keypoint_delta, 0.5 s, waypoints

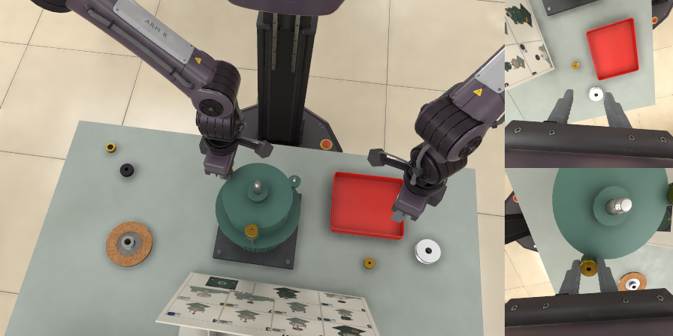R -72 946 445, 0 100 0, -26 0 -97, 24. L 280 895 339, 0 100 0, 47 0 88, 47. Base. Camera 1178, -2 90 43, 100 2 0

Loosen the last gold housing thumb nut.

R499497501465499479537499520 L500500500 B500500500
